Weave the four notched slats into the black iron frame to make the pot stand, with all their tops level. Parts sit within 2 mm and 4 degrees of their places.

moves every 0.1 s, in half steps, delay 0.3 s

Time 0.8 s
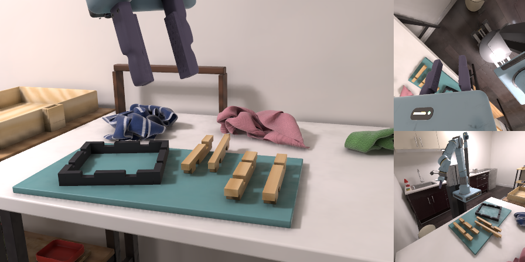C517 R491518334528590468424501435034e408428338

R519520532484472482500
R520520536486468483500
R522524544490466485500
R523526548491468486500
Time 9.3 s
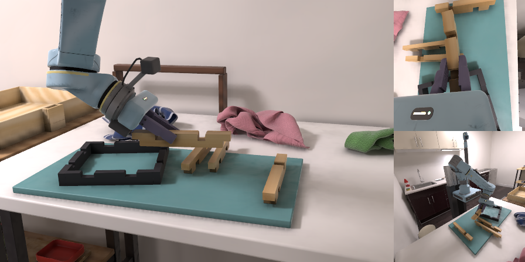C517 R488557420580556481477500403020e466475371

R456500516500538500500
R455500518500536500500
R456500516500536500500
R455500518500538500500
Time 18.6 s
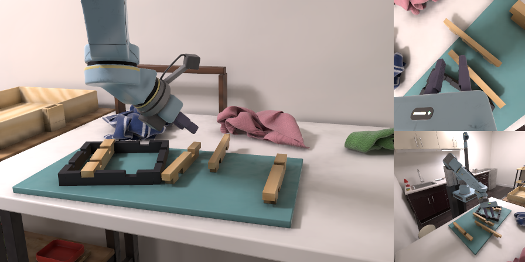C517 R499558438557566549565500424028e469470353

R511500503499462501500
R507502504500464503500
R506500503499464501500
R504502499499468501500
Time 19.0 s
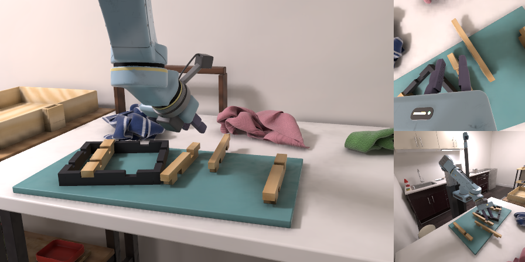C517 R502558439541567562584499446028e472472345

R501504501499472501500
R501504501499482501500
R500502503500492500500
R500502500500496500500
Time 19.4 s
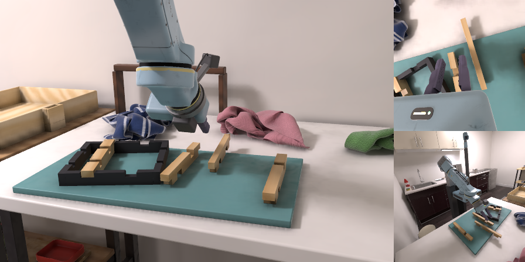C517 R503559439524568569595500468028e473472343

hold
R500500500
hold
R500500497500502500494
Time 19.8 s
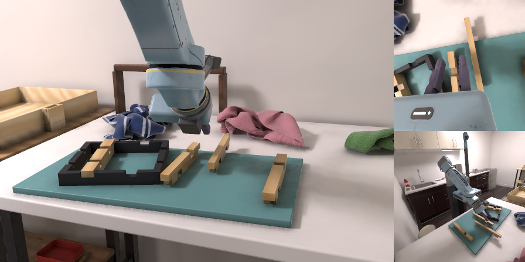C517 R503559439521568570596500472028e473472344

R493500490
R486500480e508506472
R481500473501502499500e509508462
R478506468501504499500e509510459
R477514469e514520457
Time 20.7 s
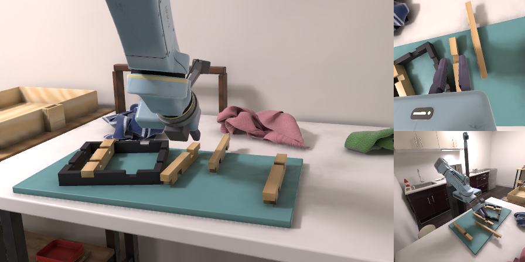C517 R497561431523568570595499469022e477477331

R500524500e517536488
R500516500
R500510500
hold
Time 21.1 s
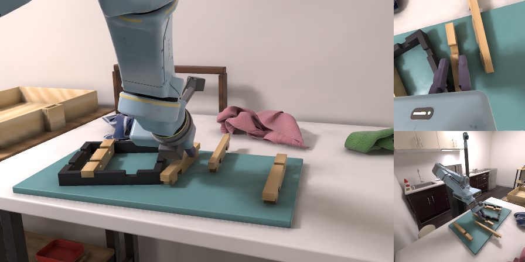C517 R496568429524568569595498469022e481486329

hold
R500500500500500500478
hold
hold
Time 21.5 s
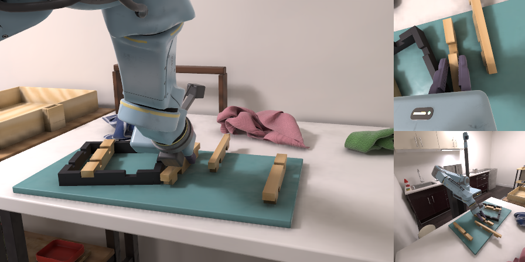C517 R496570429524568569595498469022e482488328

hold
hold
hold
hold
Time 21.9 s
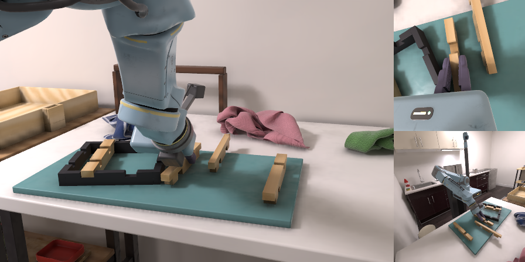C517 R496570429524568569595498469014e482488328

R500492500
R500480500
R500468500
R500462500
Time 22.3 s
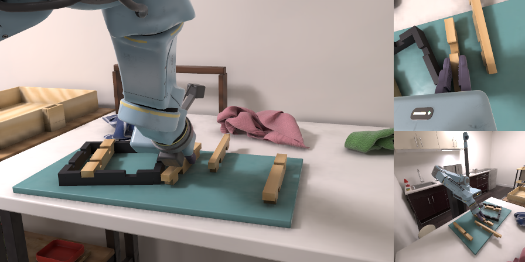C517 R496570429524568569595498469013e481487328

R499462501500504500500
R497466500500508500500
R494474503500514500500
R492482503500522500500
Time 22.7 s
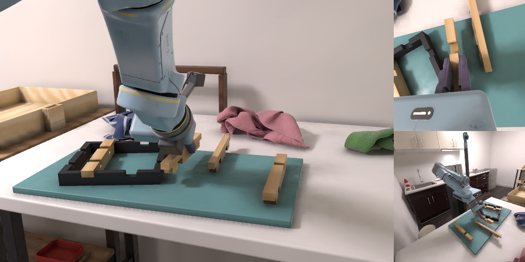C517 R496562429524568569595498468013e477479329

R487490504500530500500e504506510
R482496507500534500500
R477500509500534500500
R473500510500534500500
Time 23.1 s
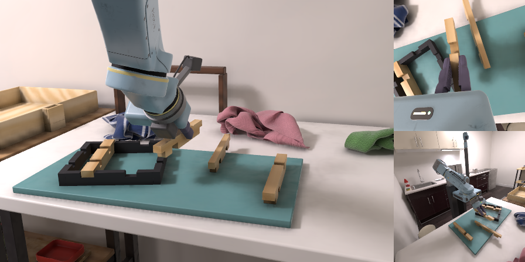C517 R495557430533568565590499456013e476476331

R469498509500536500500
R466500512499536499500
R463500512499536499500e485492570
R463500512500536500500
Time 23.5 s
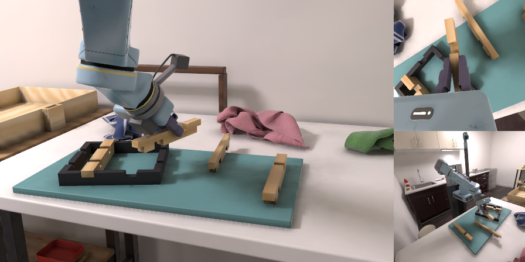C517 R489557432549568555575499434013e475475340

R463500512500536500500
R463500512500536500500
R463498512500534500500
R465498510500536500500e473500565
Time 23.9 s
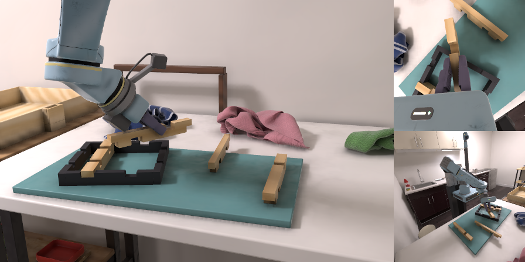C517 R482557435562568539554500416013e471473356

R469500509500536500500e475504560
R472500506500536500500e477504555
R476500505500532500500
R480504503500532500500
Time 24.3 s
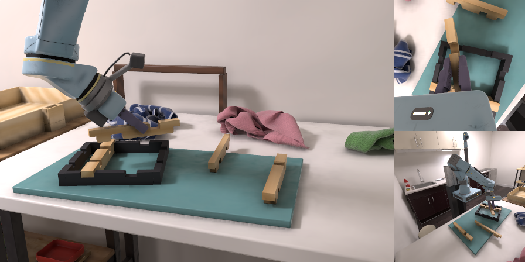C517 R474557437570568521529500404013e465473370

R487508502500526500500
R490514502500518500500
R494514500500510500500
R499512501
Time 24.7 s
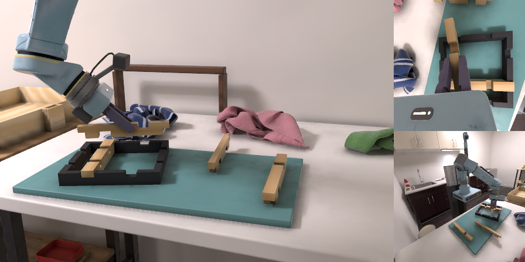C517 R469558438573568503504500400013e461474380

hold
hold
R500500500
hold
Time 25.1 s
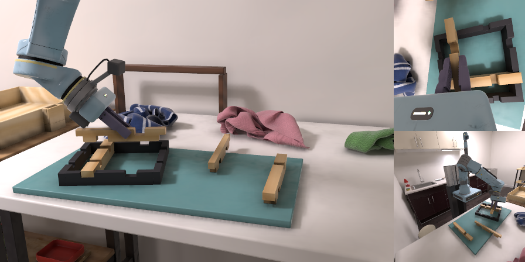C517 R468560438573568499498500400013e461476383

hold
R499502501
R499506504
R499508504
R499510501
R500510500e506512503
R500510500
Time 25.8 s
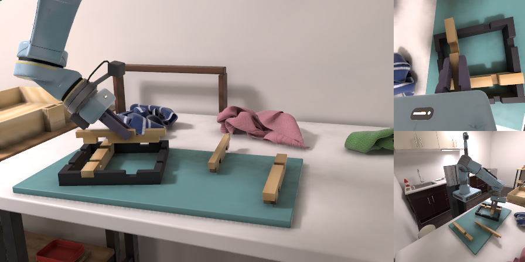C517 R468561439573568499498500400013e461477383

R501510499500502500500
R500508500
R500510500
R499510499
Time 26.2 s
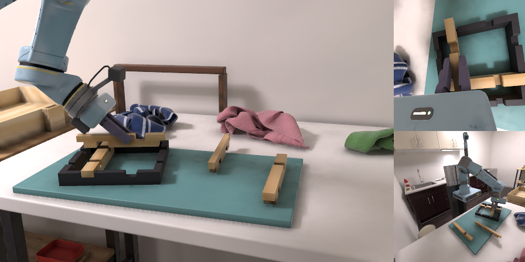C517 R468563439573568499498500400013e461479384

R500510500
R500508500
R500508500
R500510500
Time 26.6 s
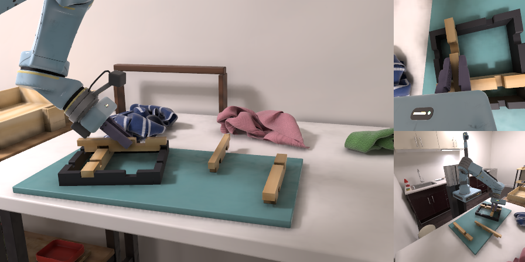C517 R468566439573568498497500400013e462480385

R500510500
R500510500
R500508500
R500506500
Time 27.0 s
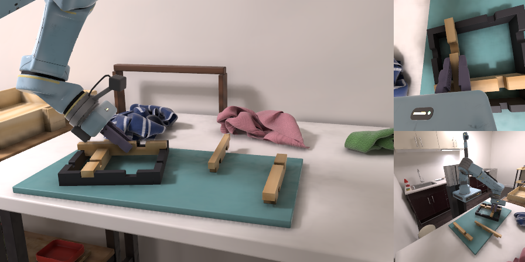C517 R468568439573568498497500400013e462482386

R500504500
hold
hold
R500502500499500501510
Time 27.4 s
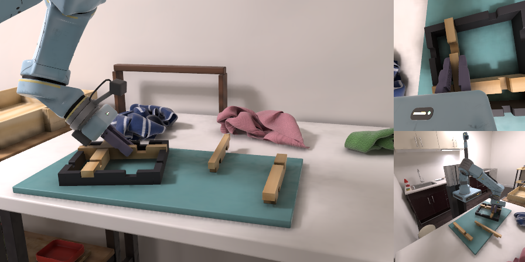C517 R468569439573568498497500400013e462482386

hold
hold
hold
hold
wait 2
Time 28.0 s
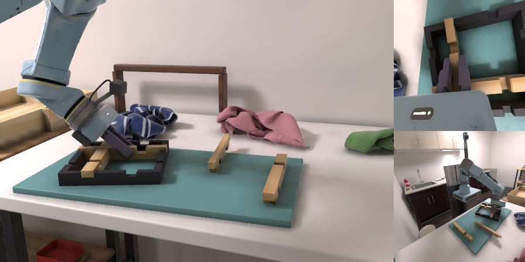C517 R468569439573568498497500400013e462482387

hold
R500496500
R500486497e503494491
R499474496e500484486
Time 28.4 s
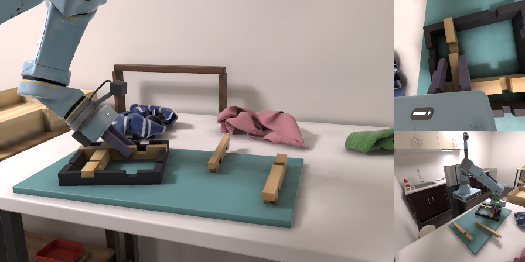C517 R468569439573569498497500400024e462483386

R500462497e493474485
R503458500500498500500e493470482
R510466496500494500500e498474476
R523476491501488499500e507480467
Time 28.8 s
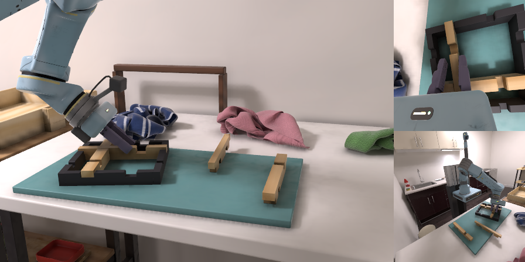C517 R468566438573569498497500400024e462479384

R539484485500480497500e519484452
R555490478500472497500e527486435
R563496472501466499500e534492419
R567500471501464499500e536496412
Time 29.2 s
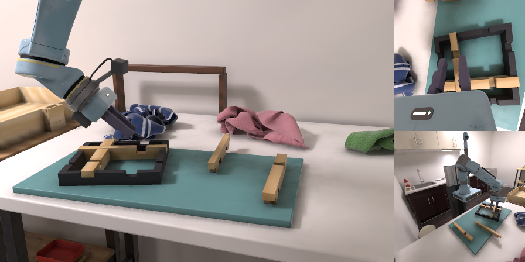C517 R471559437573568503504500400024e463474376

R569500472500464497500e535500406
R569500472500462497500
R567502471501462499500
R569502469501462499500
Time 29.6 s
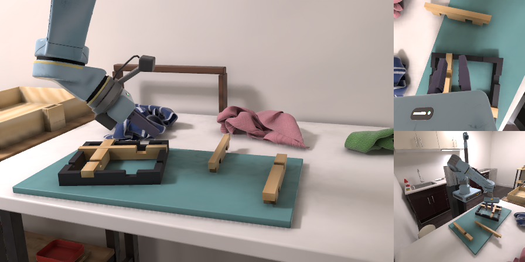C517 R485558431571567522529500404024e471473358

R567500471501464499500e523522402
R566500472503464500500
R566500472503464500500
R567500471503462497500
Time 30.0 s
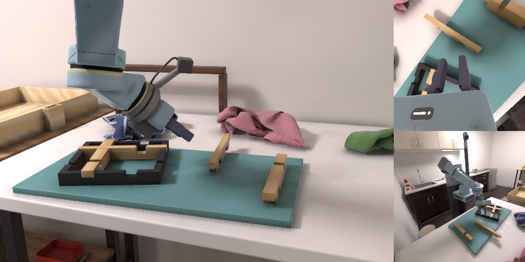C517 R500558424563565541555499417024e476476337

R566500472504462499500
R565500471503464500500
R563498472503464500500
R559498474503466500500
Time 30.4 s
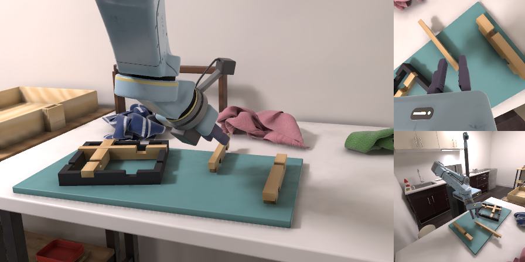C517 R515558418550564558576499435024e477480320

R555500475504468499500
R548500480503472497500e500494523
R535500484501480499500e500496523
R517500494500488500500
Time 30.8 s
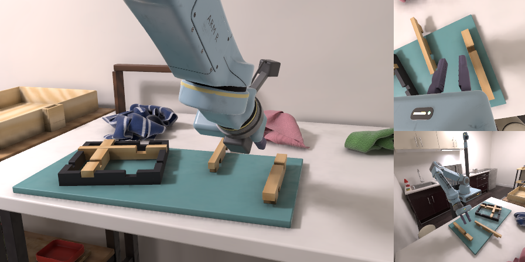C517 R528558411534563570590500457024e476479319

R507502496500494500500
hold
hold
hold
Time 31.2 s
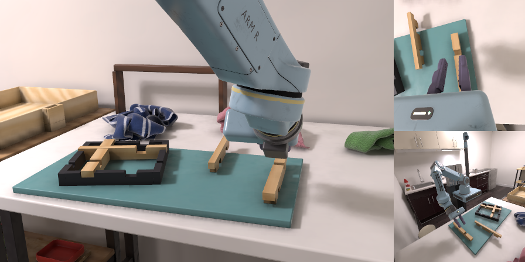C517 R534558408524562575595499469024e476478322

hold
R499508499500500500507
R499518499
R500528500
R500536500501502499500
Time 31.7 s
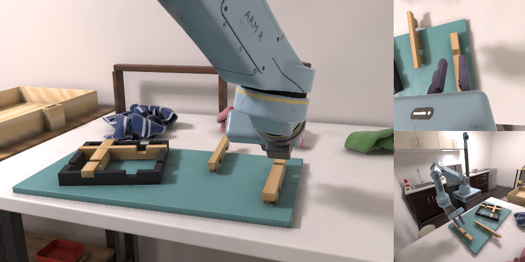C517 R534558408524562575595499470024e477479322

R500538500
R501532499500500500500
R500520500
R500514500
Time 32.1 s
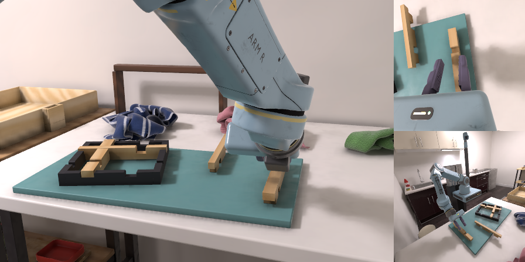C517 R534565408525561575595499469031e480486319

hold
hold
hold
hold
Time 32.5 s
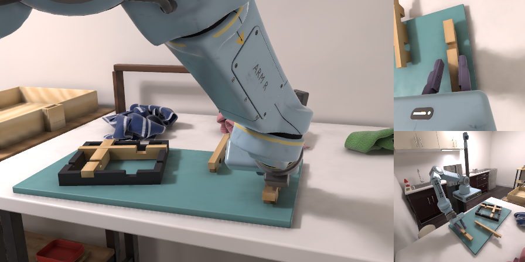C517 R534569408525561575595499469031e481489319

R500500500500500500469
hold
hold
hold
hold
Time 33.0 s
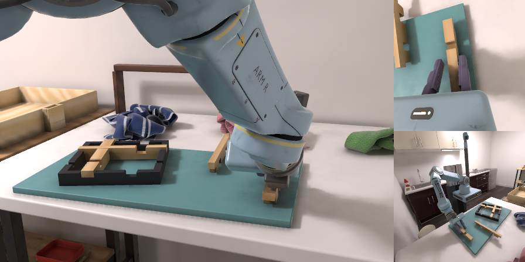C517 R534569408525561575595499469024e481489319

hold
R500498500
R500492500
R500486500
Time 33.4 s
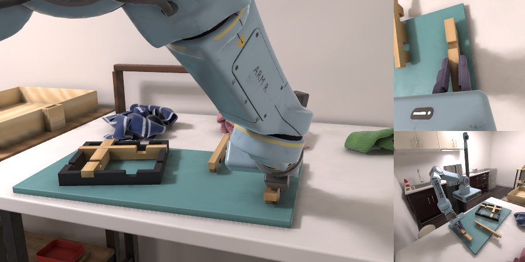C517 R534569408525561575595499469017e481489319

R500478500
R500472500
R499466501500504500500
R499462501500510500500
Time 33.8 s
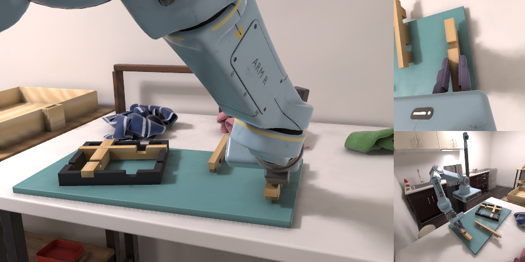C517 R535566408525561575595499469016e480486320

R497466500500520500500
R496472501500528500500
R492484503500534500500
R489494503500538500500
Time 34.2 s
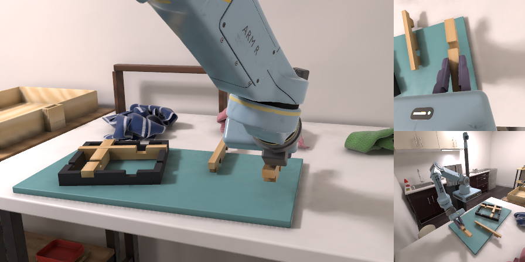C517 R534559408531561573592499462016e477480320

R487498502500538500500
R485500504500538500500
R482500507500538500500
R479500507500540500500
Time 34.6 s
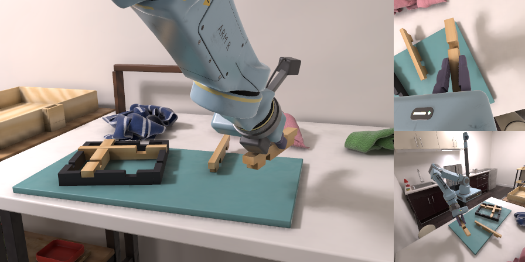C517 R532556409549561562579499438016e478485313

R476500507499540499500
R472500509499538499500
R470500510500538500500
R466500512500538500500
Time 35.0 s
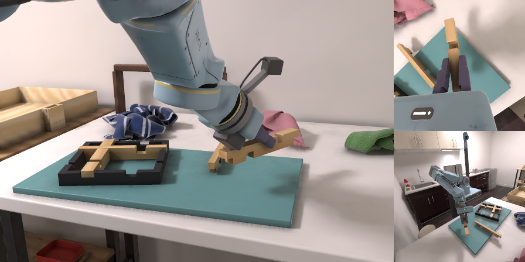C517 R527556410565561545557499418016e480486318

R463500512497538500500
R463500512499538501500
R463500512500538500500e491488572
R462500510500540500500e490492574
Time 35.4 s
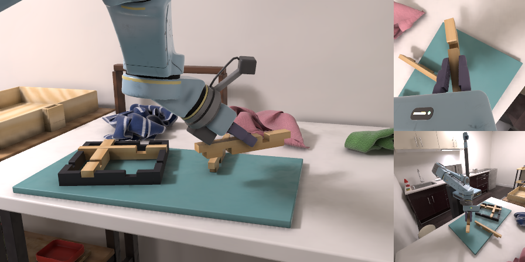C517 R520556413575561525531499405016e478481333

R461500512500540500500e487494574
R461500512499538499500e483496572
R461500512497538500500e483498570
R461500512499538501500
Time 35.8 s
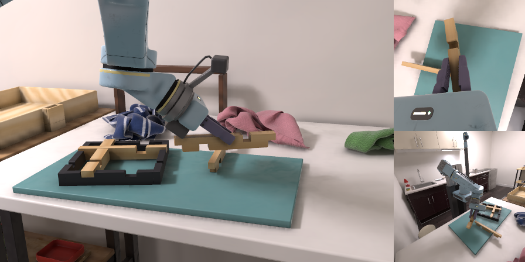C517 R512556416579561502502500400016e476478349

R461498512500538500500
R461498512500538500500
R459500513500538500500
R458500515500538500500e482514555
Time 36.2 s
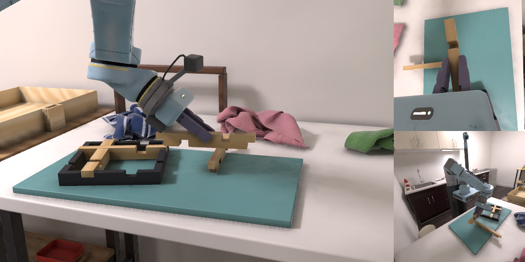C517 R503556418576561479474499404016e472478363

R458500515500538500500e484516551
R459500513500538500500e482514550
R459500513500538500500e479512547
R456500513500538500500e479514544
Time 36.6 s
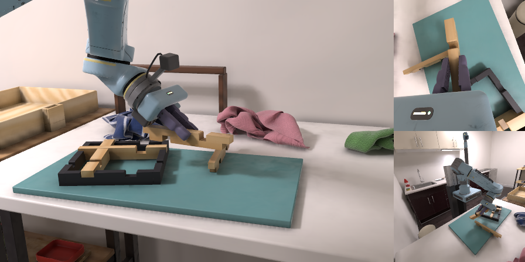C517 R494556422567562458447500415016e468481376

R459500513500536500500e482516541
R463500512500536500500e484514537
R465500510500538500500e485514533
R468500510500538500500e488516530
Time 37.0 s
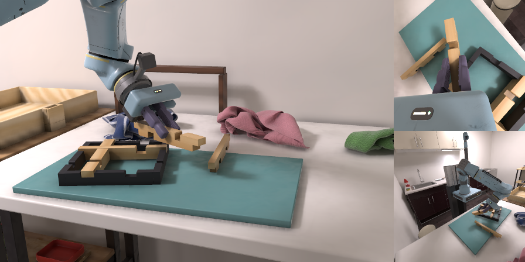C517 R485556425552562441425500434016e464483385

R470498510500538500500e489516526
R473500507500538500500
R473500507500538500500
R477500506500536500500e486506520
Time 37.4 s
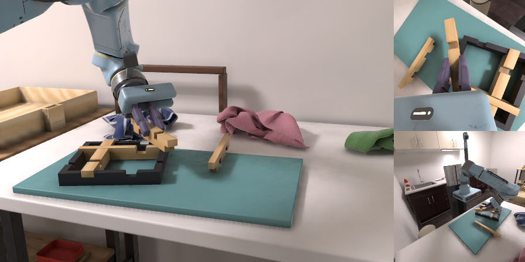C517 R478556427533562428409500459016e461487392

R480500506500536500500e485502519
R485502504500534500500e490506516
R489510503500528500500e497512511
R492516503500520500500e500514508
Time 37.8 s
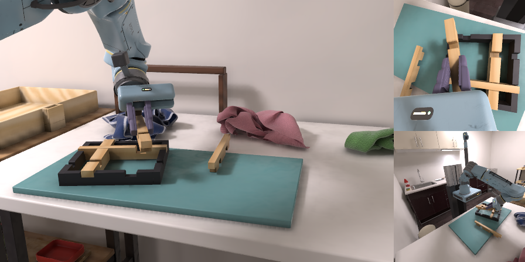C517 R472556428511562422401500486016e458489396

R496514501500512500500e499510510
R497510500
R500506500
hold
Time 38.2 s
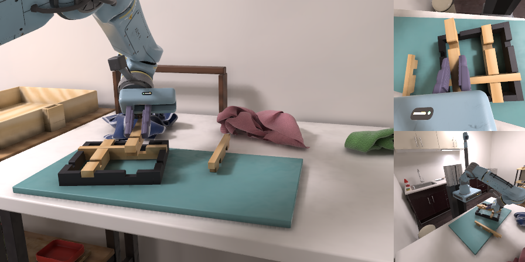C517 R471559429498562421400500502016e458491398

R500500500
hold
hold
R501502499
